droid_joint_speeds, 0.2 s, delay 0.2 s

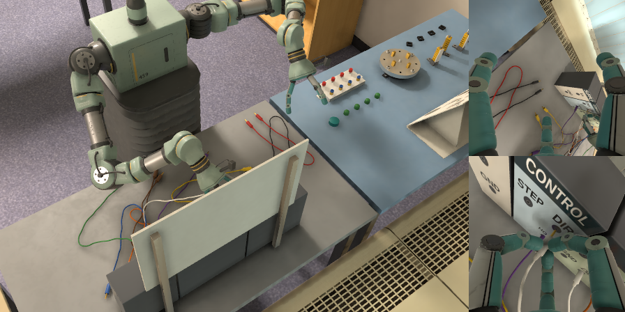R joints 55 18 -51 105 58 -102 163, 629 -30 977, 70 25 -68, 31 -95 -2, 10, tips 0 -14 132, 9 5 132, -11 8 132. L joints 83 82 -71 127 87 -75 -114, 509 381 1099, 73 -9 -67, 67 -6 74, 142, tips 0 82 147, 71 -41 147, -71 -41 147. Torso joints 380. Base. Camera 1300 -538 2317, -49 37 -79, 57 82 3

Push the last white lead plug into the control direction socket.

[-0.01, -0.03, 0.05, -0.04, -0.04, 0.02, -0.08, 1.00, 0.000, 0.000, 0.000, 0.000, 0.000, 0.000, 0.000, 0.000, 0.000, 0.01, 0.00, 0.00, 0.00, 0.01, -0.01, 0.00, 0.00, 0.000, 0.000, 0.000, 0.000, 0.000, 0.000, 0.000, 0.000, 0.000, -0.002, 0.000, 0.000, 0.00]
